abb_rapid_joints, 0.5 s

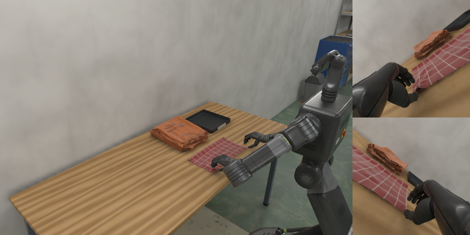R joints 25 45 -76 116 -36 -68 93, 419 -154 41, 53 0 -85, 85 0 53, 23, tips 15 28 125, 21 65 125, 4 66 125, -12 66 122, -28 68 109. L joints 44 52 -99 117 -34 -71 108, 419 192 39, 52 0 -85, -85 1 -52, 23, tips 15 -28 124, 21 -65 125, 4 -66 125, -12 -66 122, -28 -68 109. Torso joints 364. Base. Camera -275 1353 992, 60 -68 -43, -74 -67 2
T_ROB_R: MoveAbsJ [25.0,45.3,-75.7,116.1,-36.2,-67.9,93.3], vmax, fine, tool0;
T_ROB_R: g_MoveTo 22.6;
T_ROB_R: Set_thumb [14.7,27.8,124.6];
T_ROB_R: Set_index [21.0,65.1,125.3];
T_ROB_R: Set_middle [4.1,65.7,125.0];
T_ROB_R: Set_ring [-12.4,66.2,121.8];
T_ROB_R: Set_little [-27.5,67.5,109.1];
T_ROB_L: MoveAbsJ [43.7,52.2,-98.5,116.6,-33.8,-70.6,108.3], vmax, fine, tool0;
T_ROB_L: g_MoveTo 22.6;
T_ROB_L: Set_thumb [14.9,-27.9,124.3];
T_ROB_L: Set_index [20.8,-65.4,125.0];
T_ROB_L: Set_middle [3.9,-65.6,125.3];
T_ROB_L: Set_ring [-12.4,-66.1,121.8];
T_ROB_L: Set_little [-27.6,-67.7,108.8];
Set_torso [364.2];
Set_base [0.0,0.0,0.0];

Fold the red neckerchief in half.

T_ROB_R: MoveAbsJ [30.8,48.8,-73.4,127.1,-17.4,-74.5,83.4], vmax, fine, tool0;
T_ROB_R: g_MoveTo 23.1;
T_ROB_R: Set_thumb [14.5,27.7,123.8];
T_ROB_R: Set_index [21.1,65.2,125.8];
T_ROB_R: Set_middle [4.2,65.7,125.0];
T_ROB_R: Set_ring [-12.4,66.4,121.3];
T_ROB_R: Set_little [-27.5,67.6,109.1];
T_ROB_L: MoveAbsJ [52.0,57.2,-98.0,127.6,-16.0,-71.7,99.4], vmax, fine, tool0;
T_ROB_L: Set_thumb [14.9,-27.7,124.5];
T_ROB_L: Set_index [20.9,-65.9,125.1];
T_ROB_L: Set_middle [4.0,-65.8,125.5];
T_ROB_L: Set_ring [-12.4,-66.2,121.8];
T_ROB_L: Set_little [-27.5,-67.8,108.8];
Set_torso [365.0];
